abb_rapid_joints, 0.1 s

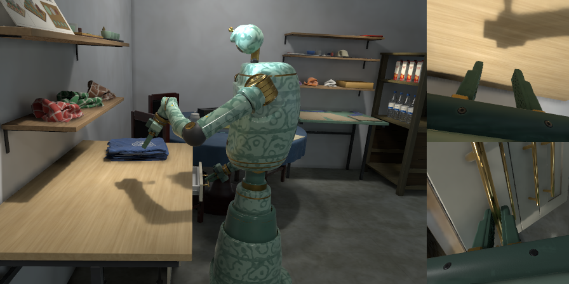R joints -22 34 -29 61 41 39 -110, 220 -402 633, 83 -1 -55, -55 -1 -83, 12. L joints 59 21 -66 102 69 -114 -76, 528 71 989, 50 0 -86, -1 100 -1, 44. Torso joints 392. Base. Camera 289 1505 1397, -5 -96 -26, -100 3 5
T_ROB_R: MoveAbsJ [-22.4,33.7,-28.6,61.3,41.4,38.6,-110.1], vmax, fine, tool0;
T_ROB_R: g_MoveTo 11.7;
T_ROB_L: MoveAbsJ [59.4,20.8,-65.5,102.1,68.7,-114.5,-76.1], vmax, fine, tool0;
T_ROB_L: g_MoveTo 44.1;
Set_torso [391.6];
Set_base [0.0,0.0,0.0];

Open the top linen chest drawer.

T_ROB_R: MoveAbsJ [-25.0,33.5,-29.1,61.2,40.0,41.8,-109.4], vmax, fine, tool0;
T_ROB_R: g_MoveTo 0.0;
T_ROB_L: MoveAbsJ [59.4,20.9,-65.5,102.3,68.7,-114.5,-76.0], vmax, fine, tool0;
Set_base [-0.2,0.1,0.0];
